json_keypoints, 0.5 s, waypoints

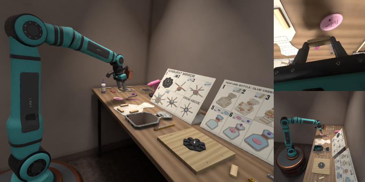R 682 177 102, 26 3 -97, -6 100 1, 59. Base. Camera 68 -783 408, 60 76 -27, 79 -61 6
{"arm": {"points": [651.8, 174.2, 218.4, 685.0, 137.8, 102.0, 679.9, 216.6, 102.8]}, "base": [0.0, 0.0, 0.000]}

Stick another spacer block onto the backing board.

{"arm": {"points": [677.0, 23.1, 193.7, 707.3, -12.0, 77.7, 708.6, 57.3, 77.8]}, "base": [-0.2, -0.2, 0.000]}
